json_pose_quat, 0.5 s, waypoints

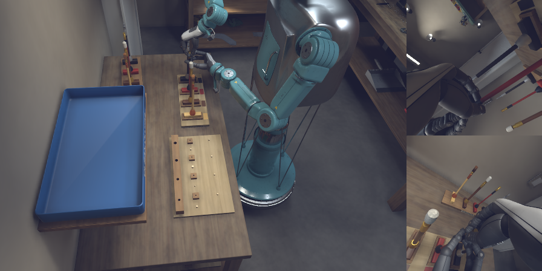R 435 -120 246, 0 1 -100, 94 -35 -1, 0, tips 16 40 125, 23 51 124, 6 58 126. L 439 -140 203, 96 -26 0, 26 96 -11, 0, tips 12 -25 125, 20 -39 112, 5 -41 111. Base. Camera 536 1050 1104, -10 -63 -77, -99 11 4
{"right": {"position": [0.435, -0.120, 0.246], "rotation": [0.006, -0.822, -0.570, -0.003], "gripper": 0.000, "thumb": [0.016, 0.040, 0.125], "index": [0.023, 0.051, 0.124], "middle": [0.006, 0.058, 0.126]}, "left": {"position": [0.439, -0.140, 0.203], "rotation": [0.694, 0.055, 0.705, -0.133], "gripper": 0.000, "thumb": [0.012, -0.025, 0.125], "index": [0.020, -0.039, 0.112], "middle": [0.005, -0.041, 0.111]}, "base": [0.000, 0.000, 0.000]}

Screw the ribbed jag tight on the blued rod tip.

{"right": {"position": [0.434, -0.122, 0.246], "rotation": [0.000, -0.991, -0.136, 0.001], "thumb": [0.015, 0.052, 0.120], "index": [0.023, 0.052, 0.124], "middle": [0.006, 0.049, 0.121]}, "left": {"position": [0.438, -0.139, 0.203], "rotation": [0.693, 0.052, 0.707, -0.132], "thumb": [0.013, -0.045, 0.120], "index": [0.018, -0.031, 0.105], "middle": [0.007, -0.034, 0.106]}}
